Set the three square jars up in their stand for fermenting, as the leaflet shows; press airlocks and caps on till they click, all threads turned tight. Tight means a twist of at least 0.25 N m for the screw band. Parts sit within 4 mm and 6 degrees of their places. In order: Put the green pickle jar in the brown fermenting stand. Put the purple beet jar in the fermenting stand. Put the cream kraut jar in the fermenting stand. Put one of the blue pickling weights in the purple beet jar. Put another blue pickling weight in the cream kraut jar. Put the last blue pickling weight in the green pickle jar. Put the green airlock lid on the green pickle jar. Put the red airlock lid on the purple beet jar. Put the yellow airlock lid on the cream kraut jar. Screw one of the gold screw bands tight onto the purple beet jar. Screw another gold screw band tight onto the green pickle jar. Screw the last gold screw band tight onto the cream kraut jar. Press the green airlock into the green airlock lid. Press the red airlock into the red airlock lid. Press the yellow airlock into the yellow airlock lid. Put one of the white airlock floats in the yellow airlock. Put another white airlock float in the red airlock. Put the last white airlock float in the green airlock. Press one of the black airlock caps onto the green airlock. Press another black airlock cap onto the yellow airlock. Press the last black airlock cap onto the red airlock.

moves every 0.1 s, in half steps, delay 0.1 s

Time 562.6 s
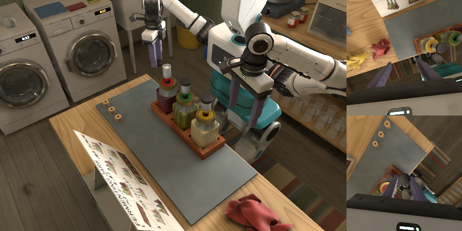C546 R475676500500600500540500592042e475629574 L548656393499600501456499590090e613624393

R540410419 L516502474e516500504
R543442418
R536478430
R523502455
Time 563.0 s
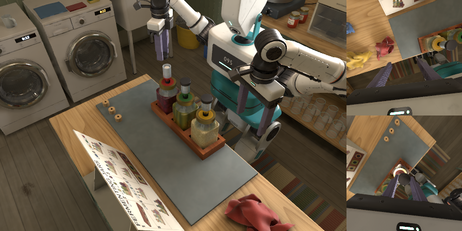C546 R484660484500600501540499592042e482616557 L552657388500600500456500590090e618624393

R509506480
L500500500
R498500499498500499500
hold
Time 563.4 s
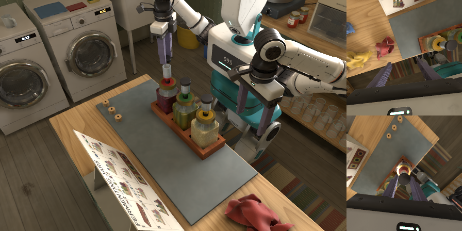C546 R486660480500600500540500592042e482615551 L551657388500600500456500590090e618624393

R501510498
R503530499
R503540499
R501536498
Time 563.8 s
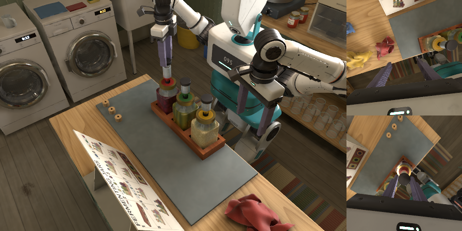C546 R486664480500600500540500592042e481616552 L552657388500600500456500590090e618624393

R500528500
R500524500
R500518500e501500504
hold
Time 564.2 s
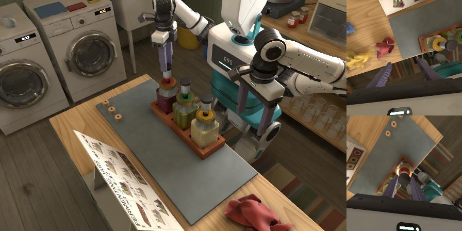C546 R486669479500600499540501592042e479618553 L552657388500600500456500590090e618624393

R499508502
R499500502
R499496502
hold
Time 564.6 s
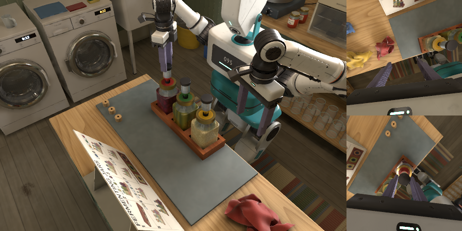C546 R486669479500600500540500592042e480618553 L552657388500600500456500590090e618624393

hold
R499496502500500500513
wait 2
R500496500
hold
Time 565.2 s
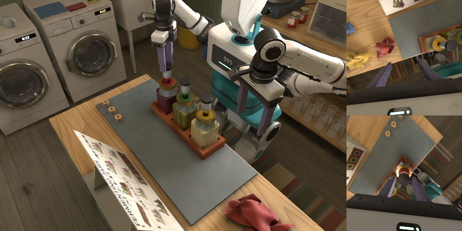C546 R486669480500600500540500592055e480618553 L551657388500600500456500590090e618624393

hold
R499484502
R495452507
R480438525500500500535
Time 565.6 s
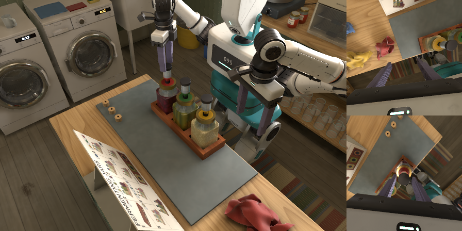C546 R486667480500600500540500592055e480617553 L551657388500600500456500590090e618624393

R457446554
R438464577e496512558 L499500502
R429484589e492520567
R428498593e488532568
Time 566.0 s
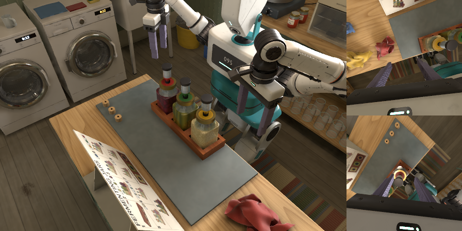C546 R477656490500600499540501592083e481618560 L552657388500600500456500590090e618624393

R428504593e493530566
R432506586e508518560
R442506577e516506550
R459504553e514502533
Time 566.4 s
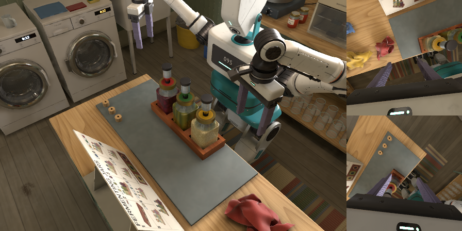C546 R462656510501600499540501592090e480624575 L551657388500600500456500590090e618624393

R481502523e507498511
hold
hold
hold
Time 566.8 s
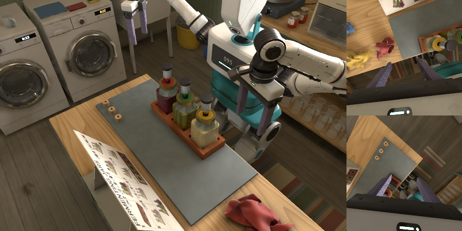C546 R456657517501600499540500592090e482624579 L552657388500600500456500590090e618624393

hold
hold
hold
hold
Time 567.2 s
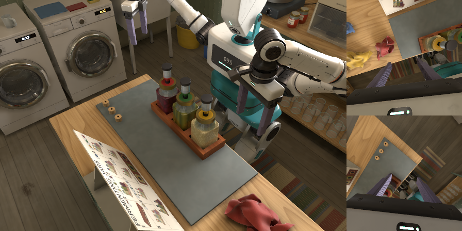C546 R457657517500600500540500592090e482624579 L552657388500600500456500590090e618624393

hold
hold
hold
hold
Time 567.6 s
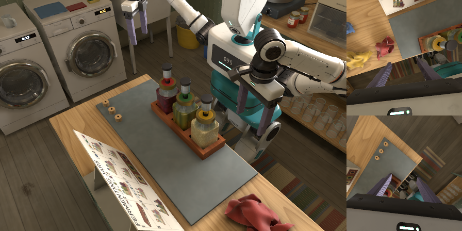C546 R457657517500600500540500592090e482624579 L552657388500600500456500590090e618624393

done
